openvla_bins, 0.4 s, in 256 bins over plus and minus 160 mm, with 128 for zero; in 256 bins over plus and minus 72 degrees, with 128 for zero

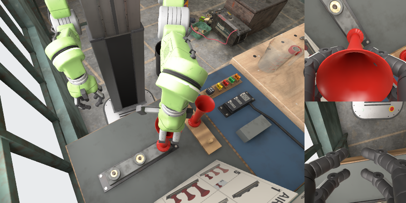R -237 0 679, -3 50 87, 93 -30 20, 17, tips 18 -17 146, 18 17 146, -18 16 146, -18 -16 146. L 48 87 537, -2 50 86, 7 -86 50, 29, tips 18 22 147, 18 -23 147, -18 -24 147, -18 23 147. Base. Camera 715, 3 -50 -86

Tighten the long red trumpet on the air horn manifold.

128 128 128 128 128 128 35 128 128 128 128 128 128 128 128 128 128 128 128 128 128 128 127 145 157 23 128 123 124 128 136 123 128 137 123 128 119 123 128 128 128
